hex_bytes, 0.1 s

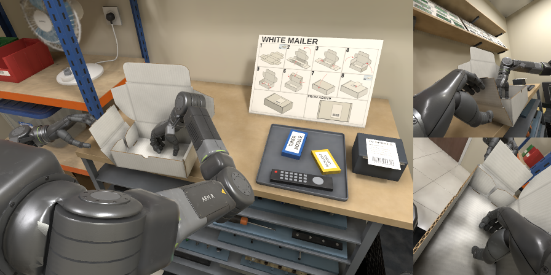R -179 603 700, 0 100 1, -93 0 36, 44, tips 15 17 124, 21 75 125, 4 77 125, -13 78 122, -27 80 109. L -417 522 702, 87 45 -18, -48 76 -44, 51, tips 15 -13 124, 21 -79 126, 4 -80 125, -13 -81 122, -28 -82 110. Base. Camera 1470, -4 62 78, 100 7 0

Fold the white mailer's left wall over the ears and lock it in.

7FC80180280080080087A8008008008008008008008008008008008008008008007D578A84077B7F4924731800800800800800800800800800800800800800800800800800800
